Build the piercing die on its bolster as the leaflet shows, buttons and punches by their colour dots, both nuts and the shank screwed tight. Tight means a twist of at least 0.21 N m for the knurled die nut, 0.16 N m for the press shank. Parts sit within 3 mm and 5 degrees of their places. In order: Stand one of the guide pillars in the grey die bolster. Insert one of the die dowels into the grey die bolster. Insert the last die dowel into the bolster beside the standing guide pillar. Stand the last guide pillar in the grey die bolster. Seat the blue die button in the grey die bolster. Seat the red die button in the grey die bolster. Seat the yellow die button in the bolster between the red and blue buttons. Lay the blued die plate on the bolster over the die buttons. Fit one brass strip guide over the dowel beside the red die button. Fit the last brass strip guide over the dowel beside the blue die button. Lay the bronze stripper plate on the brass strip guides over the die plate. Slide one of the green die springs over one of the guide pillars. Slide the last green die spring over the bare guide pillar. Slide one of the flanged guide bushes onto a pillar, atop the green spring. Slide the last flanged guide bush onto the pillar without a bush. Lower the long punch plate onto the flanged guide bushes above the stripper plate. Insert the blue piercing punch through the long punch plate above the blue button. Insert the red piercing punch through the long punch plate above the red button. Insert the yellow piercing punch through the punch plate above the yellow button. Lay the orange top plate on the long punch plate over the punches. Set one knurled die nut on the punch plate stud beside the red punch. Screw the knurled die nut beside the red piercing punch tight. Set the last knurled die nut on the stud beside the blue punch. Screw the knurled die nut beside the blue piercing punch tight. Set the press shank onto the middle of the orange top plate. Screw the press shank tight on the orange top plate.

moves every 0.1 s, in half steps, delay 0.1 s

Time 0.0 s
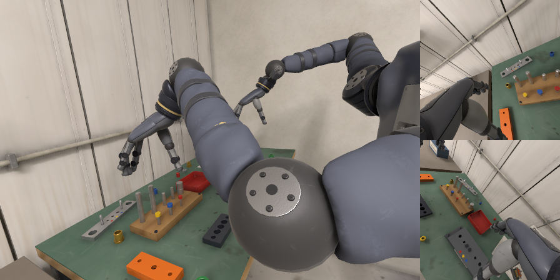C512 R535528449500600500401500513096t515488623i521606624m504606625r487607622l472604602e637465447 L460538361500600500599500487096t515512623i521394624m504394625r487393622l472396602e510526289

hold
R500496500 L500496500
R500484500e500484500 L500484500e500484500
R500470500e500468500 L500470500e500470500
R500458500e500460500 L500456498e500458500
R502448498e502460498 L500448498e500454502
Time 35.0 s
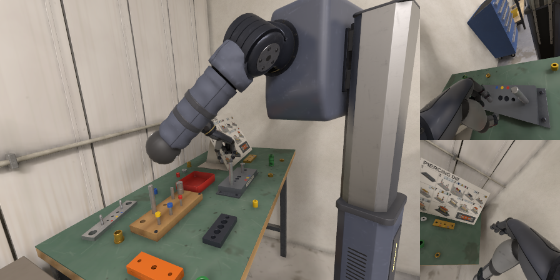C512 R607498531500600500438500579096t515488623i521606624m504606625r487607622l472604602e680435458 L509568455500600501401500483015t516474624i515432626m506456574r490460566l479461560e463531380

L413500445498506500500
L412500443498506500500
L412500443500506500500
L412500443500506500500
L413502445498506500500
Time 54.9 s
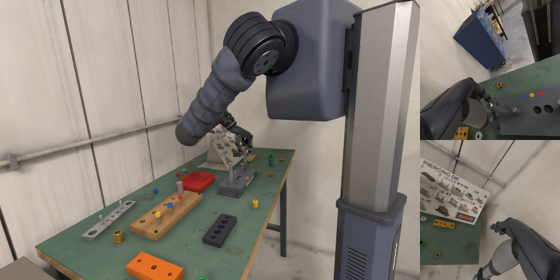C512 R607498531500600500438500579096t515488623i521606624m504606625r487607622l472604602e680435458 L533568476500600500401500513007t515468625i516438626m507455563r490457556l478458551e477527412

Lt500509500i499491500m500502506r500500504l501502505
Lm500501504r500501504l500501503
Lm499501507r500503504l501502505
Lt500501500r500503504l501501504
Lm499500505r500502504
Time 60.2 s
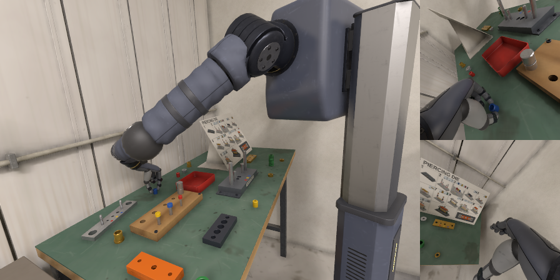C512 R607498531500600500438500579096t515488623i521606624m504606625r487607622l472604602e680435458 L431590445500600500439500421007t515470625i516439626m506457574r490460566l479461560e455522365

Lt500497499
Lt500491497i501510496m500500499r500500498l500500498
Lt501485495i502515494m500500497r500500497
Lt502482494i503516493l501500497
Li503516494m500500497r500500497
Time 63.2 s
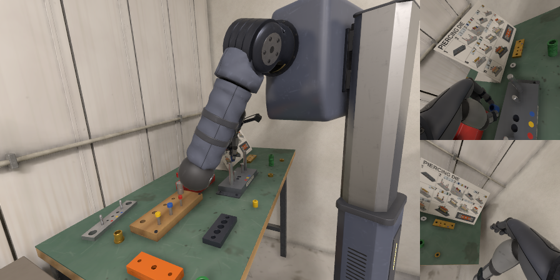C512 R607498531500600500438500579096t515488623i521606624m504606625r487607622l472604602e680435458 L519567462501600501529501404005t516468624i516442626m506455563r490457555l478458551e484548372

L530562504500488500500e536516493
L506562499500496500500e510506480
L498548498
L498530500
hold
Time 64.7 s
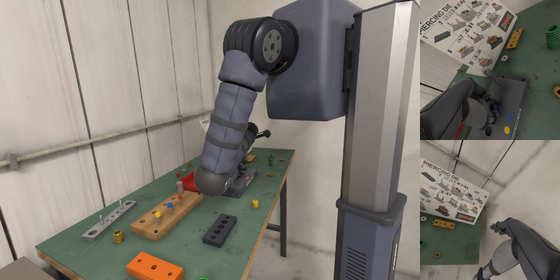C512 R607498531500600500438500579096t515488623i521606624m504606625r487607622l472604602e680435458 L525584463500600500537500407005t516468624i516442626m506455563r490457555l478458551e494552371

L500508500
hold
hold
hold
L500500498t501492498i501508498
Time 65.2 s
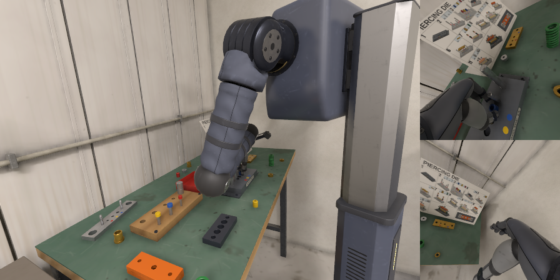C512 R607498531500600500438500579096t515488623i521606624m504606625r487607622l472604602e680435458 L525585463500600500537500407005t516468624i516442626m506455563r490457555l478458551e494552371

L501500496t500501500i500501500
Lt500502500i500499500
L501500496t500503500i500498499
Lt500504500i500497499
L500496498t500507500i500491499m500500502r500501502l500501501
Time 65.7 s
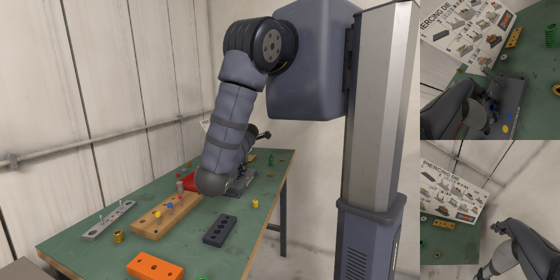C512 R607498531500600500438500579096t515488623i521606624m504606625r487607622l472604602e680435458 L525585462500600500537500407009t516471624i516438626m506455563r490457555l478458551e494552370

L500476500i499489499m500503504r500504503l501503503
L493454503500504500500t499503500i499492500m500501507r500501505l500501504
L469446512500514500500t499501500i499497500m500500506r500501504l500501503
L439452520500524500500m500499506r500500507l500499504
L414470529500530500500i500501500m500500505r500501505l501501504e415458507
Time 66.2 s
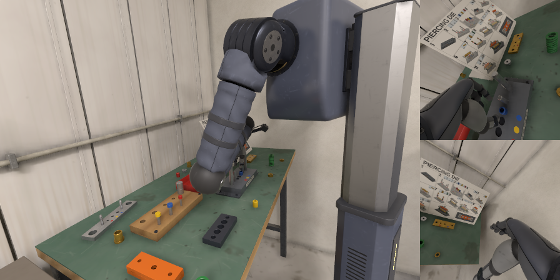C512 R608498531500600500438500579096t515488623i521606624m504606625r487607622l472604602e680435458 L521576463500600500531500405020t515477624i515428625m506456570r490459561l478460555e491551372

L401488534500532500500m500500502r500500504l501501504
L397502536500532498500m500500502
L397508536500532498500
L397510536500530500500
L395510533500530500500
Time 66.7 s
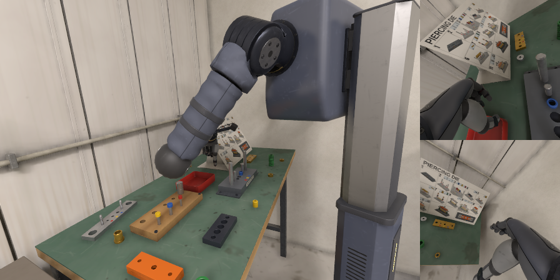C512 R607498531500600500438500579096t515488623i521606624m504606625r487607622l472604602e680436458 L494574472500600500501500400020t515477624i515429625m506457574r490459566l479461559e470538373

L395510533500532498500
L395510535502532498500
L397512536502532500500
L401514534500530500500
L410518530500528500500
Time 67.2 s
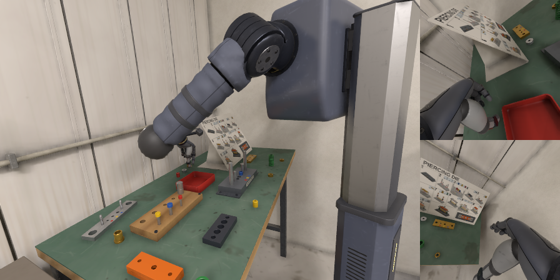C512 R607498531500600500438500579096t515488623i521606624m504606625r487607622l472604602e680435458 L465578482500600500472500404020t515477624i515429625m506457574r490459566l479461559e459526379

L421522526502526500500
L443526519502520500500
L465526511500516500500
L483518505
hold
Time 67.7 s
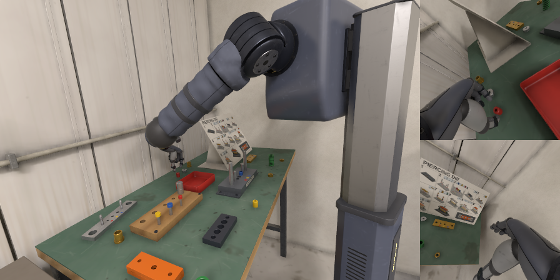C512 R607498531500600500438500579096t515488623i521606624m504606625r487607622l472604602e680435458 L449583487501600500455500411020t515477624i515429625m506457574r490459566l479461559e460522393

hold
hold
L500516500500500502500
L500530500
L502532500
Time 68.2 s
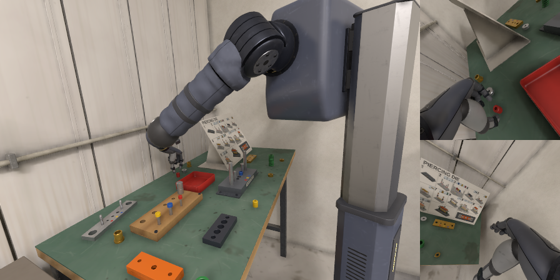C512 R607498531500600500438500579096t515488623i521606624m504606625r487607622l472604602e680435458 L449586487500600500454500411020t515477624i515429625m506457574r490459566l479461559e460522394

L500526502502500500500
hold
L500504498
hold
hold
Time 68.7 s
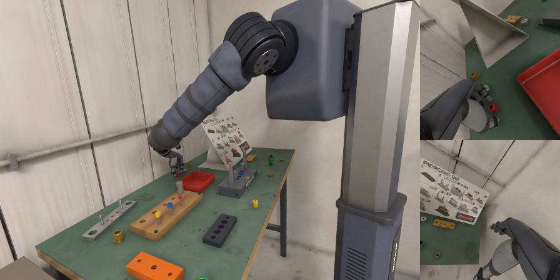C512 R607498531500600500438500579096t515488623i521606624m504606625r487607622l472604602e680435458 L449591487500600500454500411020t515477624i515429625m506457574r490459566l479461559e462524396

Lt500496500i500503500
Lt500495500i500504500
hold
Lt500496500i500504500
Lt500496500i500504500
Lt500496500i500504500
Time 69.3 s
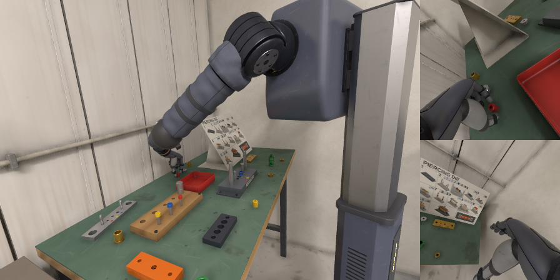C512 R607498531500600500438500579096t515488623i521606624m504606625r487607622l472604602e680435458 L449591487500600500454500411013t515473624i515432625m506457574r490459566l479461559e462524396

Lt500496500i500504500
Lt500496500i500504500
Lt500496500i500504500
Lt500499499i500502499
Lt500495498i500506498m500500498r500500499l500500499
Lt501490497i502510497m500500497r500500497l500500497
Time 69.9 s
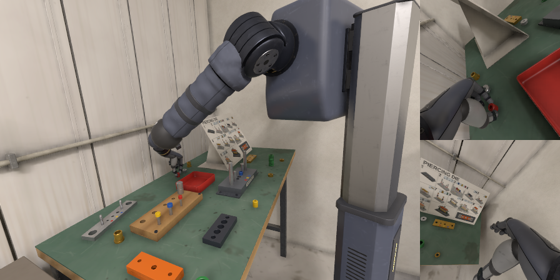C512 R607498531500600500438500579096t515488623i521606624m504606625r487607622l472604602e680435458 L449591487500600500454500411005t515467625i515437626m506457574r490459566l479461559e462524396

Lt501489497i502510497m500500497l501500497
Lt501489497m500500497r500500497
Lt501489497i501511497m500500497r500500497l501499498
Lm500500497l500500498
Lt501488496m500500497r500500497l500500498
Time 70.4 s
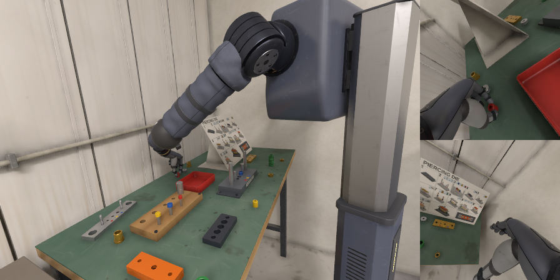C512 R607498531500600500438500579096t515488623i521606624m504606625r487607622l472604602e680435458 L449591487500600500454500411004t515466624i516439625m507456571r490460562l479461556e462524396

L500496500t501487496i502512496m500500497r500500497l500500498
L500482500500504500500m500500497l500499498
L502464498500508500500i502513496m500500497r499499497l500499498
L514446493500514500500t501487496m500500497
L530436484500518500500m500499498l500499499
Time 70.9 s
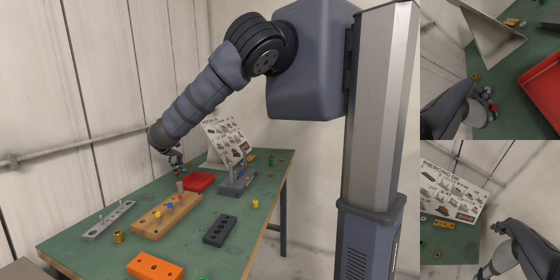C512 R607498531500600500438500579096t515488623i521606624m504606625r487607622l472604602e680435458 L449587487500600500451500413003t515466624i516439625m507456565r490459558l479460553e461523395

L555438473500524500500t501485495i502514495m500499498r500499499l500499499
L574448460498528500500t502485495e480492459
L585462454498530500500r500498499l500499499e484496460
L589474453500530500500
L592482452498528498500
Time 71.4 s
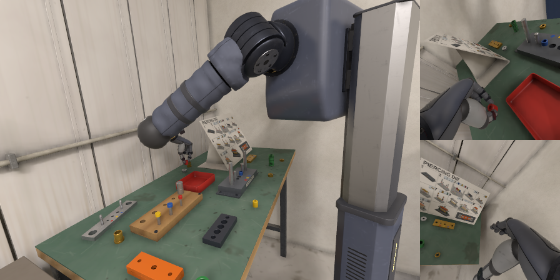C512 R607498531500600500438500579096t515488623i521606624m504606625r487607622l472604602e680436458 L465572479499600501433500426004t515466624i515439625m507455563r490458556l478459551e456521385

L592486452498528498500
L592488452498530498500
L592486452498530500500
L592486452500528500500
L594488452500528498500
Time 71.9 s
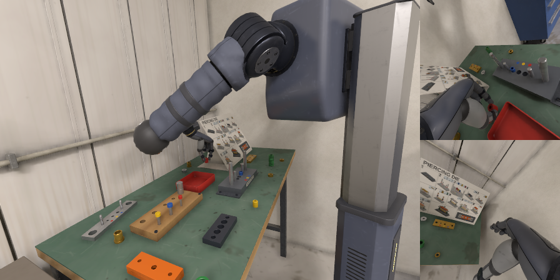C512 R607498531500600500438500579096t515488623i521606624m504606625r487607622l472604602e680436458 L487568468499600500417500445004t515466624i515439625m507455563r490457556l478458551e456523379

L594492452498528498500
L591500454498530500500
L580522458498528500500
L567542465500526498500
L539556480500516498500
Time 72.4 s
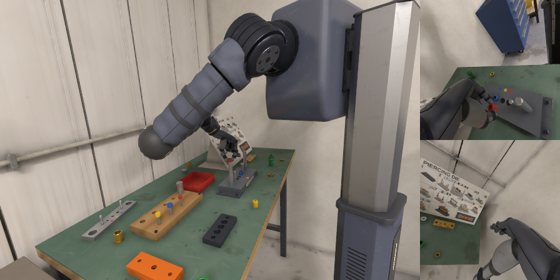C512 R607498531500600500438500579096t515488623i521606624m504606625r487607622l472604602e680436458 L514568454499600500404499472004t515466624i515439625m507455563r490457556l478458551e459527379

L514560493500506500500
L500550498500502500500
L498536500
L500520500
hold
